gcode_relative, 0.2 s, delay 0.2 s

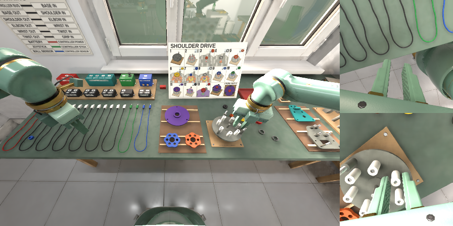R 481 -301 79, -1 0 -100, -38 -93 1, 21. L 416 304 158, 0 0 -100, -52 -85 0, 20. Base. Head 0 51. Camera 212 0 494, 63 0 -78, 0 -100 0

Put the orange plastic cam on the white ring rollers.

T1 G91 G1 X-0.3 Y0.0 Z3.6 A0.0 B0.0 C0.0 S20.5
